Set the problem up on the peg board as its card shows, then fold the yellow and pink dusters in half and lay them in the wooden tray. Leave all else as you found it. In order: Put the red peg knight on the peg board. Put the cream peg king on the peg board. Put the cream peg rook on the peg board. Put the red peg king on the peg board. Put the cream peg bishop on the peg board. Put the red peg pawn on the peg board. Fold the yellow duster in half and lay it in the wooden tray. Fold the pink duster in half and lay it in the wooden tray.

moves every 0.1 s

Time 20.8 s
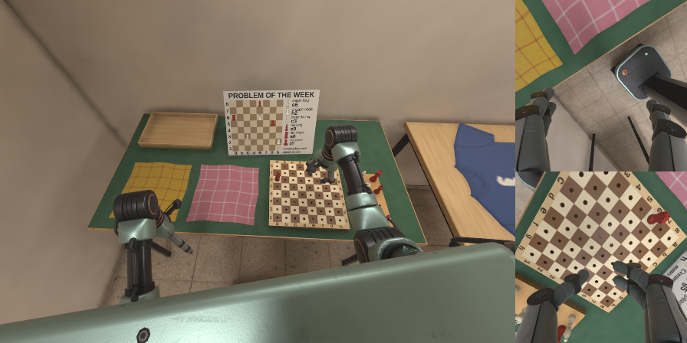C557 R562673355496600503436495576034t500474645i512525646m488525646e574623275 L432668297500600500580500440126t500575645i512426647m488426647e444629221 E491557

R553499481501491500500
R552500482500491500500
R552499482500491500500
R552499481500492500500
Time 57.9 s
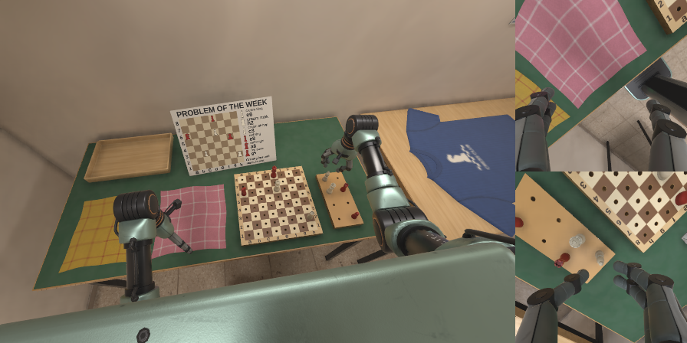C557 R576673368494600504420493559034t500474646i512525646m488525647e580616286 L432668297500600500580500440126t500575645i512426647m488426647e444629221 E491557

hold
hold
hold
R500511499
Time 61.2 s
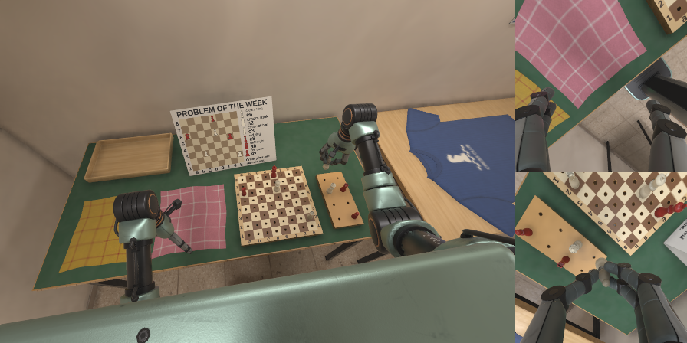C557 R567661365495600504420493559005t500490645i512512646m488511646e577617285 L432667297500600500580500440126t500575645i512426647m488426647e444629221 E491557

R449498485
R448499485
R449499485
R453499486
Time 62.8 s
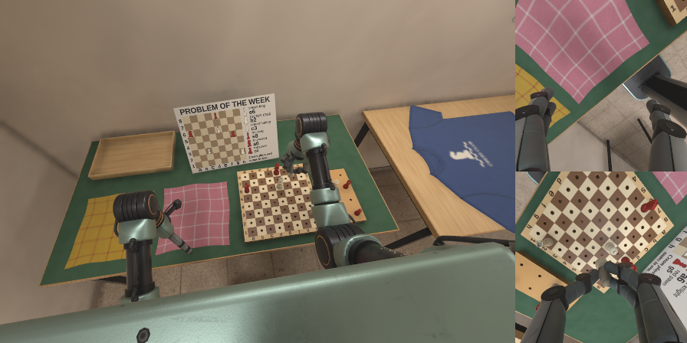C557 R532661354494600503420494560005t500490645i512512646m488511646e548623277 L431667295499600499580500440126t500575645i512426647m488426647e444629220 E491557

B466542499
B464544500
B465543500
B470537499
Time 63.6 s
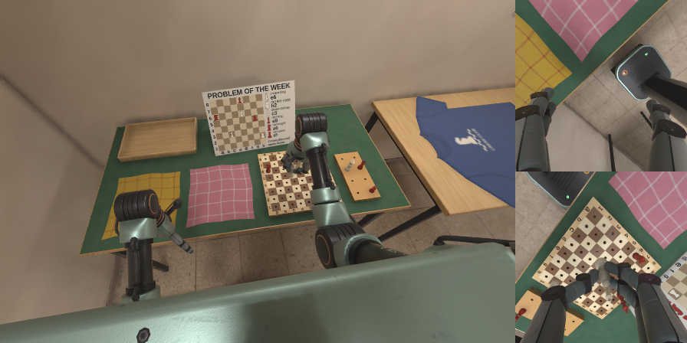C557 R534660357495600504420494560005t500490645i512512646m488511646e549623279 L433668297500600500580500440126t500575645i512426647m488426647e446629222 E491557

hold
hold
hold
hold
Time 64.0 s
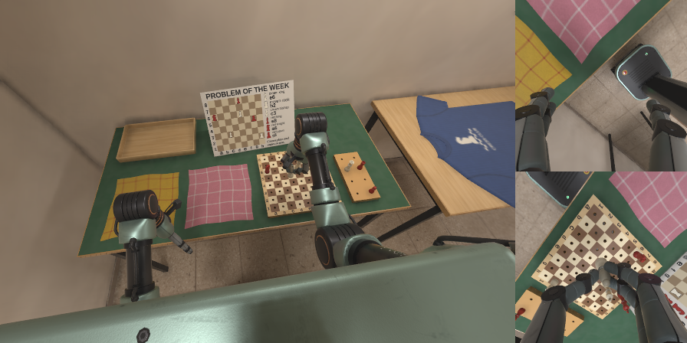C557 R533661356495600504420494560005t500490645i512512646m488511646e548623278 L432668297500600500580500440126t500575645i512426647m488426647e445629221 E491557

hold
hold
hold
hold
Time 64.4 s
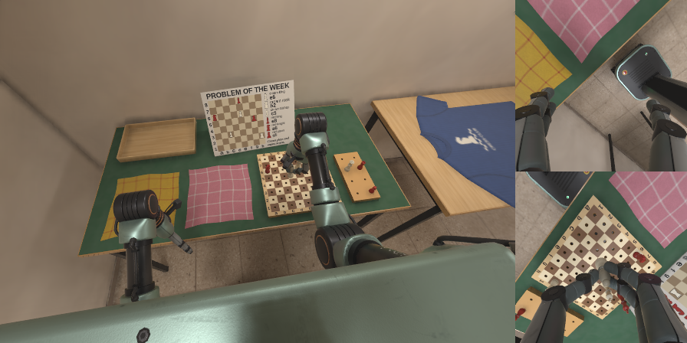C557 R533661356495600503420494560005t500490645i512512646m488511646e548623278 L432668297500600500580500440126t500575645i512426647m488426647e444629221 E491557

R502513497502500500500
R504528495503499501500
R504541495
R503546497501500500500
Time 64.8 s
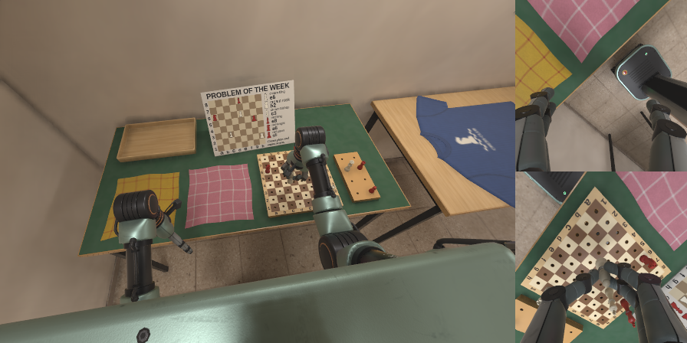C557 R534674355494600506419492559005t500490645i512512646m488511646e550625274 L432668297500600500580500440126t500575645i512426647m488426647e445629221 E491557

R501540499
R500528499
R500514499
R500505499
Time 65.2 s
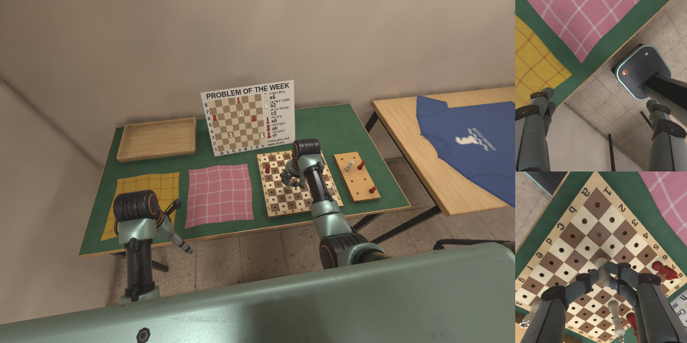C557 R534684355494600506420492559004t500490645i512512646m488511646e551625273 L432668297500600500580500440126t500575645i512426647m488426647e445629221 E491557

hold
hold
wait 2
R500499499
R500500498
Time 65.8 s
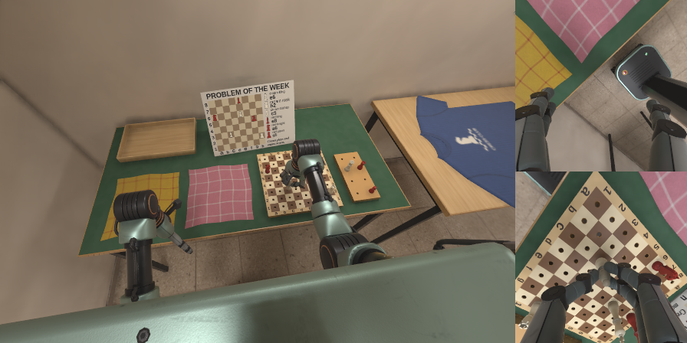C557 R534685355494600506420492559004t500490645i512512646m488511646e551625273 L432668297500600500580500440126t500575645i512426647m488426647e445629221 E491557

R500502498
R500503498
R500504499
R500504499
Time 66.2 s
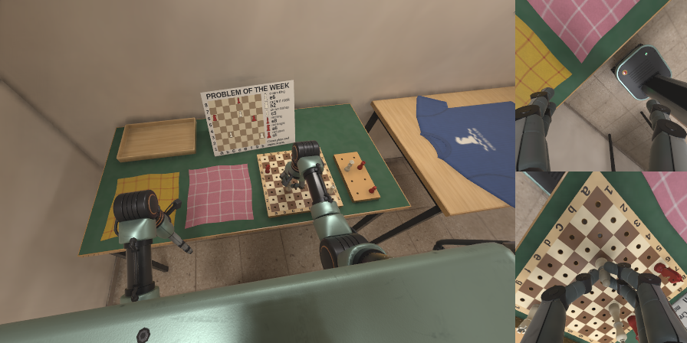C557 R534687355494600506420492559004t500490645i512512646m488511646e551625272 L432668297500600500580500440126t500575645i512426647m488426647e445629221 E491557

R500504499
R500504499
R500505499
R500505499
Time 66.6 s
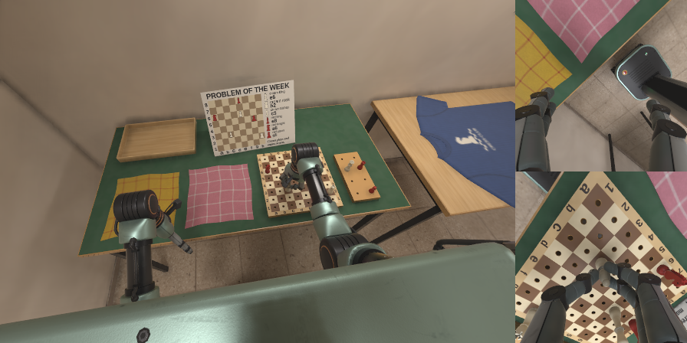C557 R534689355494600506420492559004t500490645i512512646m488511646e551625273 L432668297500600500580500440126t500575645i512426647m488426647e445629221 E491557

R500503499
R500501499
hold
hold
Rt500507497i500493497m500493497
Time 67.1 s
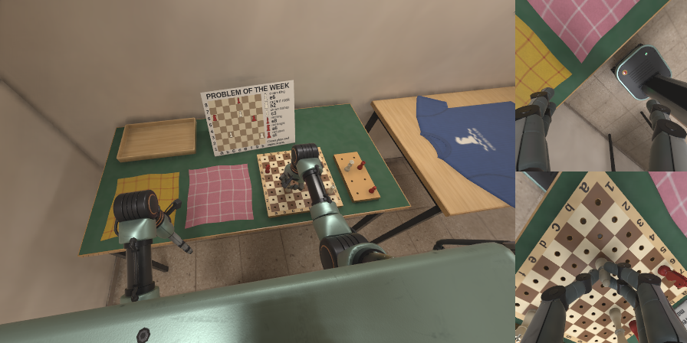C557 R534690355494600506420492559004t500490645i512512646m488511646e551625273 L432668297500600500580500440126t500575645i512426647m488426647e445629221 E491557

R500499499t500501500i500499500m500499500
Rt500499500i500501500m500501500
R500497499t500498500i500503500m500503500
R500491499t500497500i500504500m500504500
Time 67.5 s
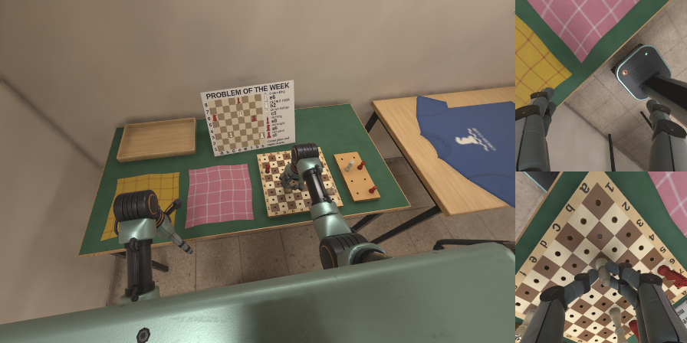C557 R534689354494600506420492559009t500487645i512514646m488513646e551625273 L432668297500600500580500440126t500575645i512426647m488426647e445629221 E491557

R500484499t500492500i500507500m500508500
R501472499t500485500i500514500m500513500
R505464499t500488500i500509500m500510500
R521467500t500493500m500506500
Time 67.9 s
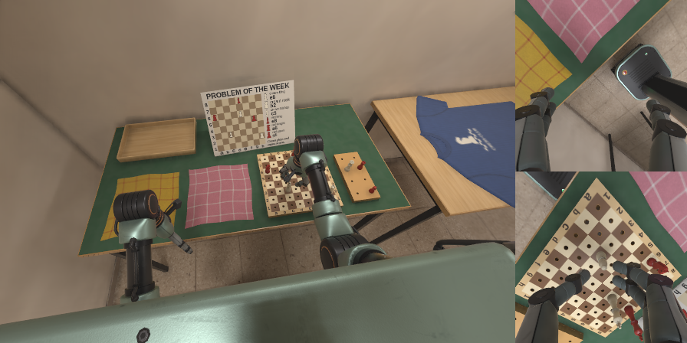C557 R536677355494600507420491559033t500475645i512525646m488524646e551625272 L432668297500600500580500440126t500575645i512426647m488426647e445629221 E491557

R539478499
R552489499
R557496499
R558499498499500500500
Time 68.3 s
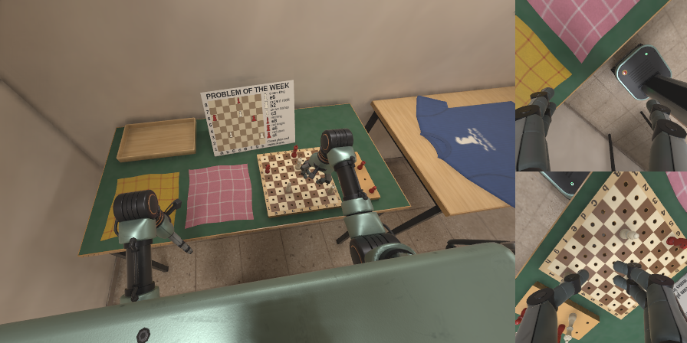C557 R557673354494600506420492559034t500474645i512525646m488525646e568625272 L432668297500600500580500440126t500575645i512426647m488426647e444629221 E491557

R557499498
R557499498
R556499498
R557499498
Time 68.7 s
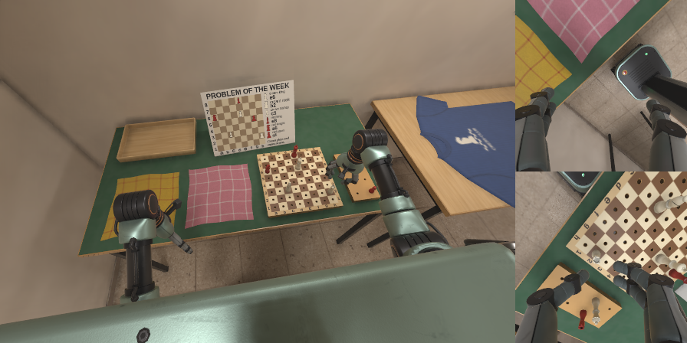C557 R578673354494600505420492559034t500474645i512525646m488525646e589619272 L432668297500600500580500440126t500575645i512426647m488426647e444629221 E491557

R556499499499500500500
R557499499
R557499499
R556499498
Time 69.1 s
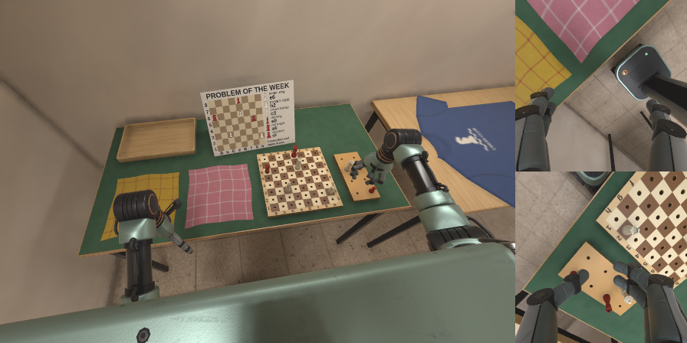C557 R605673354494600504420493559034t500474645i512525646m488525646e604610272 L432668297500600500580500440126t500575645i512426647m488426647e444629221 E491557

R554499498500500500500
R547499498
R535499498
R520498499
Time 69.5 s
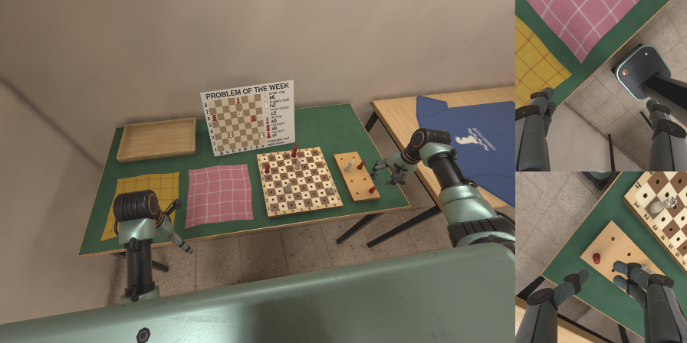C557 R623674354494600504420492559034t500474645i512525646m488525646e611603274 L432667297500600500580500440126t500575645i512426647m488426647e444629221 E491557

R508498499
hold
hold
hold
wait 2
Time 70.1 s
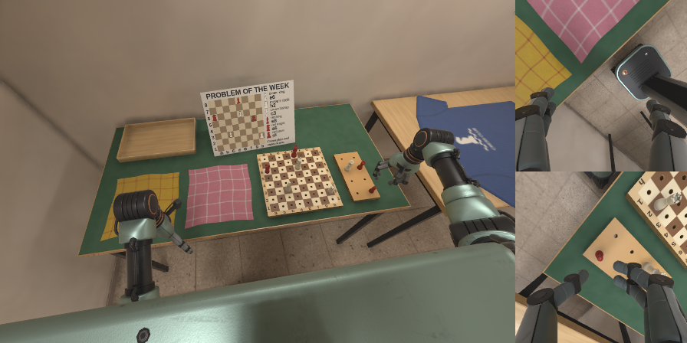C557 R625673354494600504420493559034t500474645i512525646m488525646e611603274 L432668297500600500580500440126t500575645i512426647m488426647e444629221 E491557

hold
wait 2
R498508498
R498519498
R498528499
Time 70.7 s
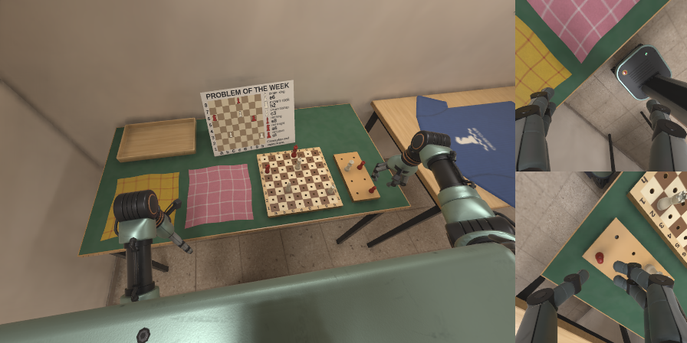C557 R624678353494600504420493559034t500474645i512525646m488525646e609604275 L432667297500600500580500440126t500575645i512426647m488426647e444629221 E491557

R499530499500500499500
R499526499
R500519499
R500514499
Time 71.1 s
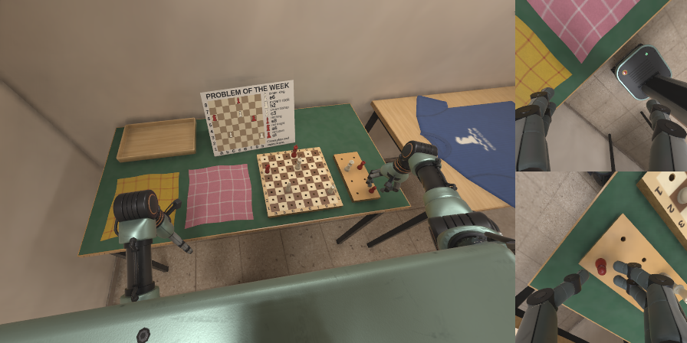C557 R624689353494600504419493559034t500474645i512525646m488525646e604607279 L432668297500600500580500440126t500575645i512426647m488426647e444629221 E491557

R499511498
R499506499
R499502499
R499500499
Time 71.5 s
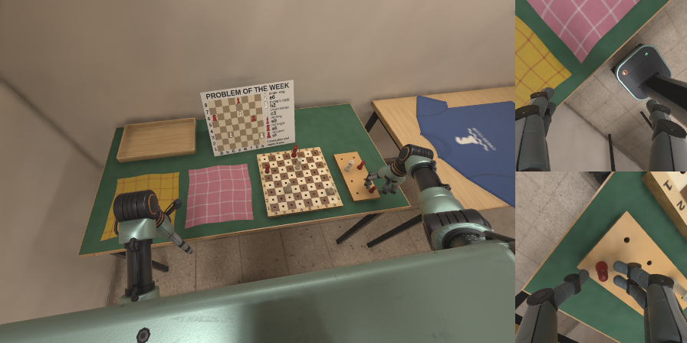C557 R624693353495600504419493559034t500474645i512525646m488525646e602607280 L432667297500600500580500440126t500575645i512426647m488426647e444629221 E491557

hold
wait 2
R500498499t500501500m500499500
R501498499t500506498i500496499m500496499
Rt500505500i500496500m500495500
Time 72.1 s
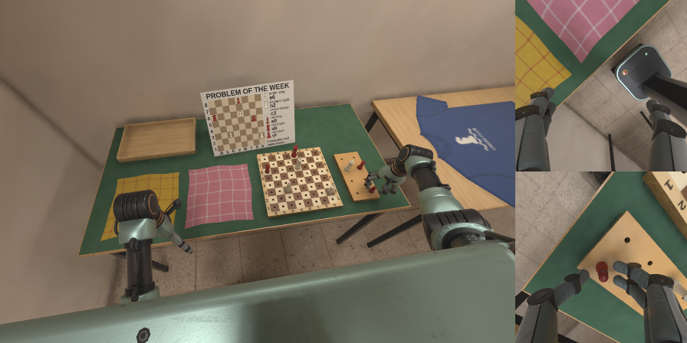C557 R624693353495600504419493559032t500475645i512525646m488524646e602607281 L432668297500600500580500440126t500575645i512426647m488426647e444629221 E491557

hold
Rt500502501i500497501m500496501
Rt500504500i500496500m500496500
Rt500504500i500496500m500495500
Rt500504500i500495500m500495500
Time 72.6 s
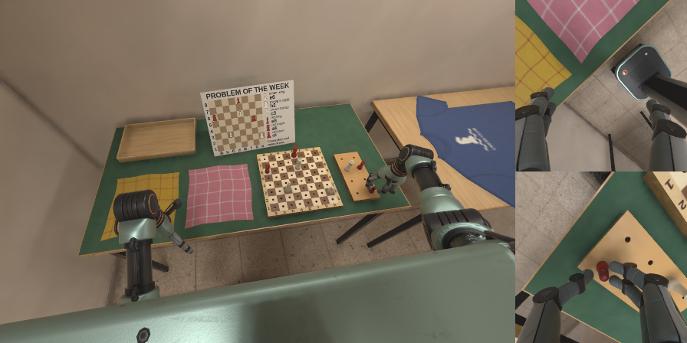C557 R625693353495600504420493559020t500482645i512519646m488518647e602607281 L432668297500600500580500440126t500575645i512426647m488426647e444629221 E491557

Rt500504500i500496500m500495500
Rt500504500i500496500m500495500
Rt500504500i500495500m500495500
Rt500504500m500495500
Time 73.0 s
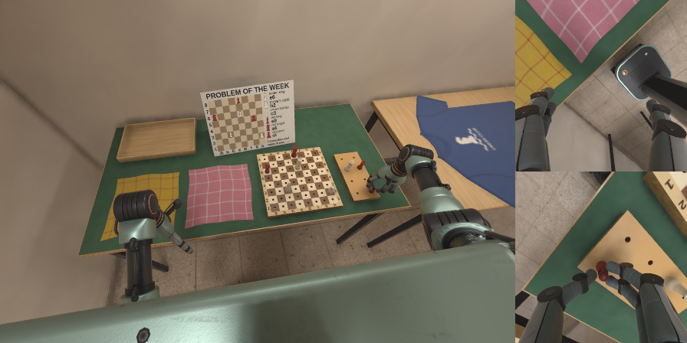C557 R625693353495600504420493559010t500486645i512514646m488512647e602607281 L432668297500600500580500440126t500575645i512426647m488426647e444629221 E491557

Rt500504500i500495500m500495500
R499497499t500499500i500495500m500499500
R499491499t500499500i500498500
R500482499t500506497i500496498m500495497
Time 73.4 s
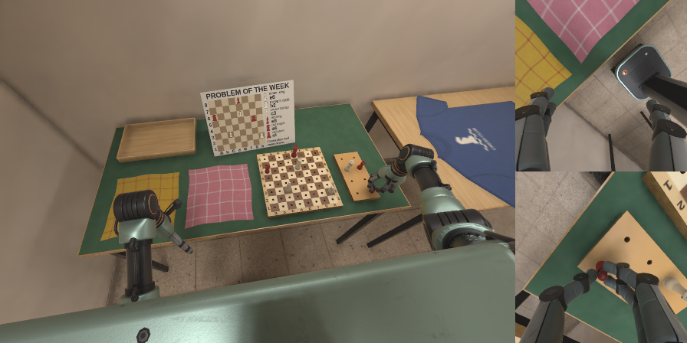C557 R625692353495600504419493559007t500486646i512511647m488510647e603607280 L432668297500600500580500440126t500575645i512426647m488426647e444629221 E491557

R500473499t500513495i500494497m500491496
R499467499t500513495
R498457499500500501500i500493497
R495449501t500511495i500491496m500492497
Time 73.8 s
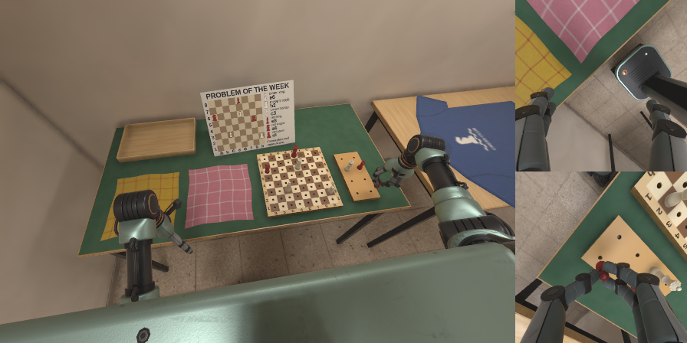C557 R624678354495600504420493559003t500490645i512511646m488508646e609604275 L432668297500600500580500440126t500575645i512426647m488426647e444629221 E491557

R482456506500498500500t500512494i500489495m500491496
R466467513500495500500t500513494i500488495m500490496
R454483519500494501500
R447493522500493501500t500511495i500490496m500492497
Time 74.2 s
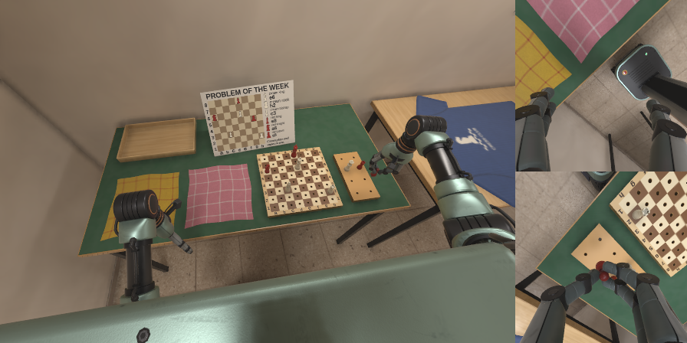C557 R612664359494600504416493554002t500490644i512510646m488508646e607605278 L432667297500600500580500440126t500575645i512426647m488426647e444629221 E491557

R447498522500493500500t500509496i500492497m500494498
R447498522500493500500
R448498521500494500500
R448499521500494500500
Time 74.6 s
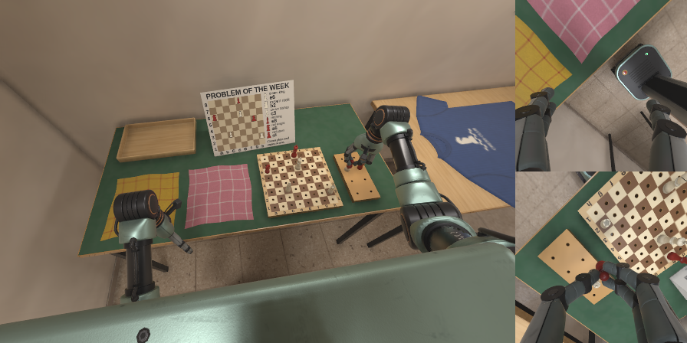C557 R593664367493600503412493547002t500490644i512511646m488508646e591610287 L432668297500600500580500440126t500575645i512426647m488426647e444629221 E491557

R447499521500493500500
R449498520500493499500
R457498517501495499500
R469499512501497500500
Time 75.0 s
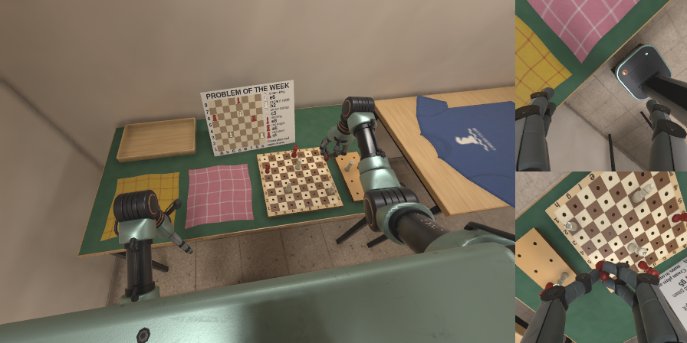C557 R570664377494600502408493538002t500490644i512511646m488508646e575611296 L432668297500600500580500440126t500575645i512426647m488426647e445629221 E491557

R483499506
R495499501500499500500
hold
hold
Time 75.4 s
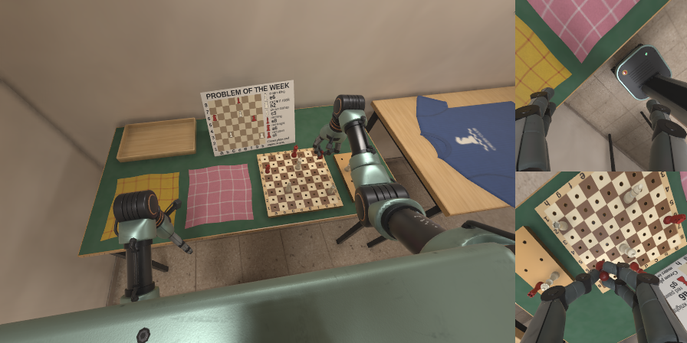C557 R566664379494600502407493536002t500490644i512510646m488508646e571610298 L432667297500600500580500440126t500575645i512426647m488426647e444629221 E491557

hold
hold
R502508498501500501500
R504518497
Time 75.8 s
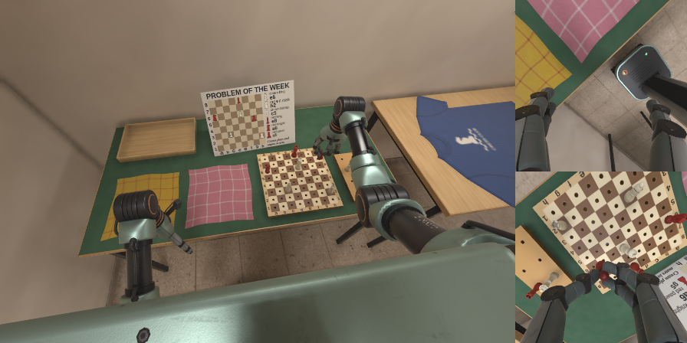C557 R566667379493600503407492536002t500490644i512510646m488508646e571610297 L432668297500600500580500440126t500575645i512426647m488426647e445629221 E491557

R504529496501500501500
R503536497501500501500
R501537498i500491496
R500531499t500511495i500489495m500492497
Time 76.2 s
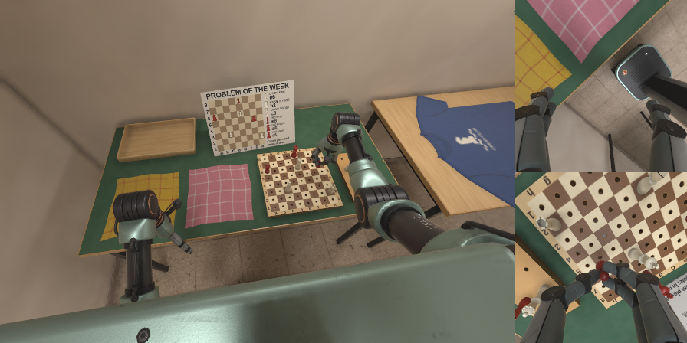C557 R567681378492600503407491536002t500490644i512510646m488508646e571610297 L432668297500600500580500440126t500575645i512426647m488426647e444629221 E491557

R499522499t500513494i500488494m500491496
R499517499
R500509500t500511495i500490496m500493497
R500504499t500509496i500492497m500495498
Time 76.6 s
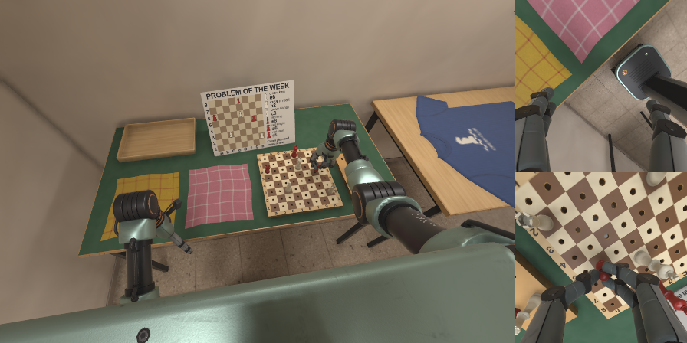C557 R567688378492600504407491536002t500490644i512510646m488508646e569609299 L432668297500600500580500440126t500575645i512426647m488426647e445629221 E491557

hold
hold
Rm500494498
hold
hold
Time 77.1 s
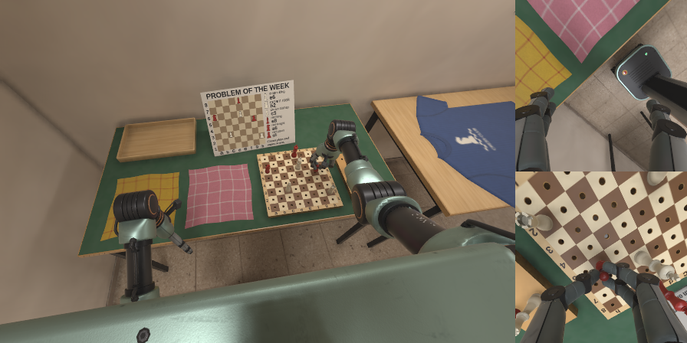C557 R567688378492600504407491536002t500490644i512510646m488508646e569609299 L432668297500600500580500440126t500575645i512426647m488426647e444629221 E491557

hold
hold
R501498499
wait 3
R499500499
